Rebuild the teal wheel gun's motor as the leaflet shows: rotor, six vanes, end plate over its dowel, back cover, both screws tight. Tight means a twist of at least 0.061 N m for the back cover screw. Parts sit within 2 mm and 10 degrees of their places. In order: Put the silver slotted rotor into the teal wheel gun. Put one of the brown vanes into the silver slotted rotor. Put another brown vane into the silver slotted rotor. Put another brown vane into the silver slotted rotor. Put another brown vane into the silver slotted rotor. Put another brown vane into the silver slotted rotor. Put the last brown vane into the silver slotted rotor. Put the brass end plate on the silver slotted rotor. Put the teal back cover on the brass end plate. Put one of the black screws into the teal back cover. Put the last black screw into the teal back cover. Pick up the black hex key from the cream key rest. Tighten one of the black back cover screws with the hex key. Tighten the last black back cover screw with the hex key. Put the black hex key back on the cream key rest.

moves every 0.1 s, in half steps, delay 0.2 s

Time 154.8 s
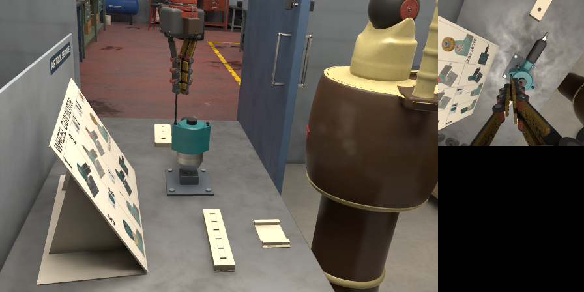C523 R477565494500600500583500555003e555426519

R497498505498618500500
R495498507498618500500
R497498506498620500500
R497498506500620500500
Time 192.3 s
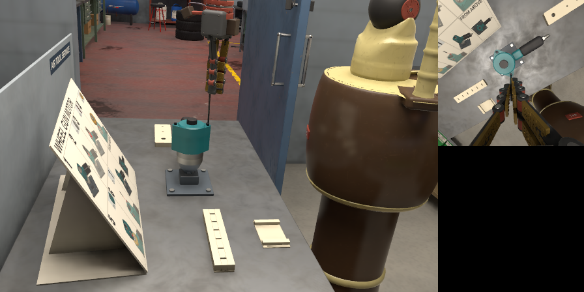C523 R498564498500600500536500593003e569419522

R503498504500500502500
R503494504
hold
hold
R502498502
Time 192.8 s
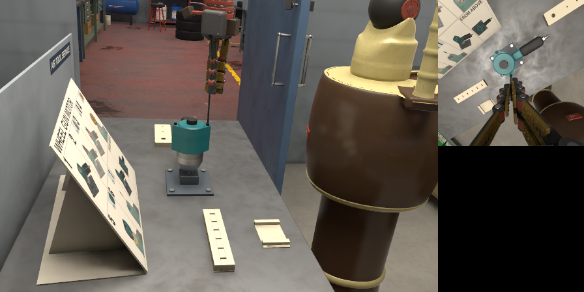C523 R498564498500600500536500593003e569419522

R502500502
R502502502
hold
hold
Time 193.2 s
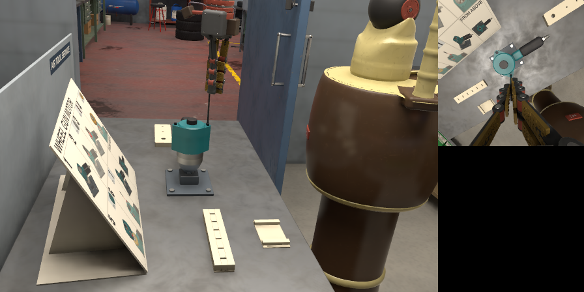C523 R498564498500600500536500593003e569419522

hold
R502498500500546500500
R500498498498592500500
R498498498498608500500
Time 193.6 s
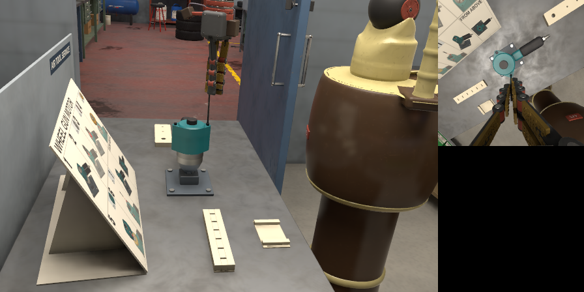C523 R498565498500600500540500592003e569419522

R498498498498608500500
R496498501500610500500
R496498501500610500500
R496498503498610500500
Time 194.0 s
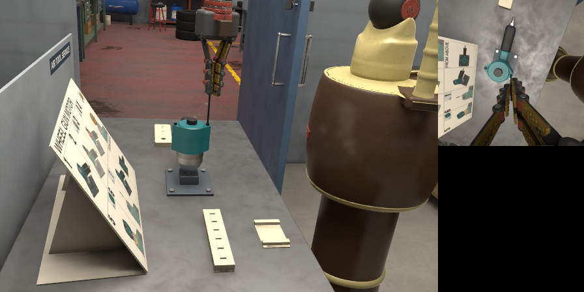C523 R497565497500600500594500535003e568419522

R497498505498610500500
R497498506498610500500
R499498506500610500500
R499498506500610500500
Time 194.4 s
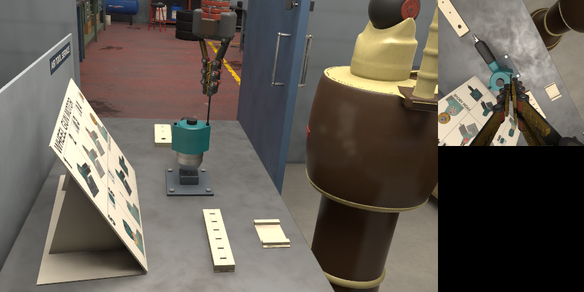C523 R496565497500600500589500454003e567420522

R501498506500608500500
R503498508500608500500
R503498508500610500500
R505498509498610500500
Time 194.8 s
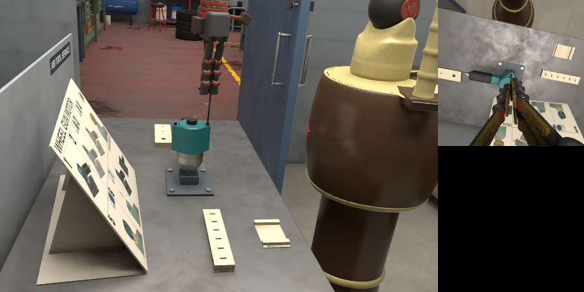C523 R495565498500600500527500404003e566420522

R505498509498610500500
R507498507500610500500
R507498505500610498500
R507498505498610498500
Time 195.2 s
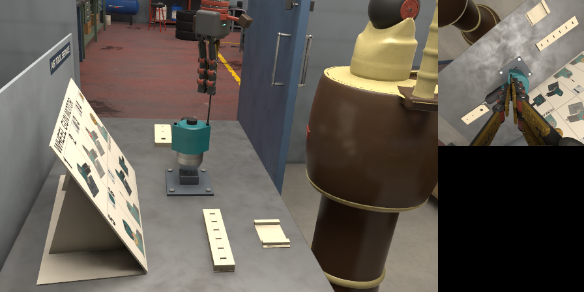C523 R495565500500600500439500421003e567420523

R509498505498610500500
R508498503500610500500
R508498501500610500500
R508498501498610500500
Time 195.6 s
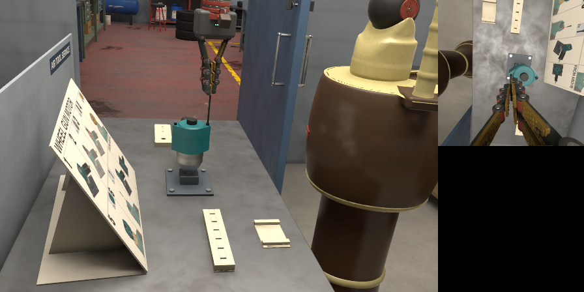C523 R496565500500600500400500491003e568419523

R508498499498610500500
R508498499498610500500
R506496497498600500500
R504490499500552500500
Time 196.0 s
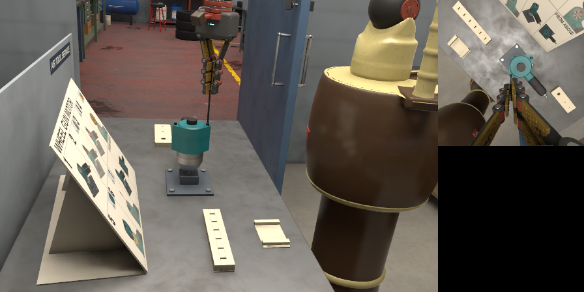C523 R498565500500600500426500568003e568419523

R502486502500494500500
R501486504500440500500
R499492506500402500500
R497496506500386500500
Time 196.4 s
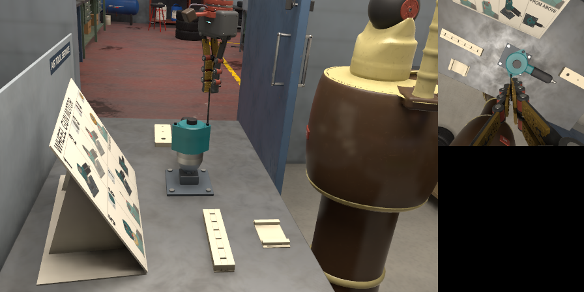C523 R498563500500600500428500570003e569418523

R497498505500384500500
R496498503500384500500
R496496501502384500500
R496496499502384500500
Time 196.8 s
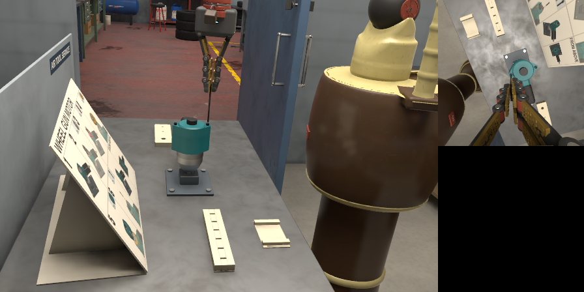C523 R497563500500600500400500502003e568419523

R498496498500384500500
R500498498500384500500
R500498498500384500500
R502496498500384500500
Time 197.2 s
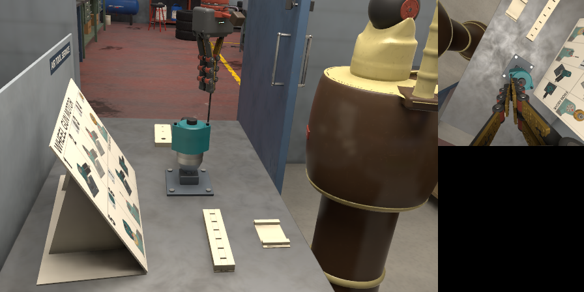C523 R495563500501600500434501425003e567419523

R501496496500384500500
R503498495500384502500
R505498495500384502500
R506496497500384500500
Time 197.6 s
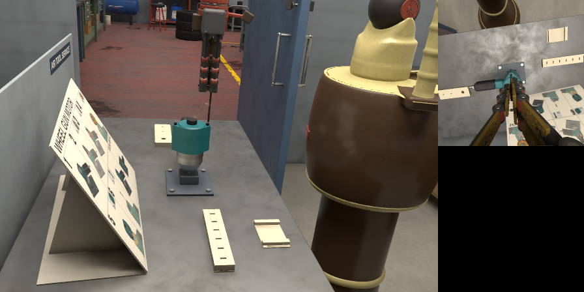C523 R495564498500600500526500403003e567420522

R506496497502384500500
R506498499502384500500
R508498501500384500500
R510496501500382500500
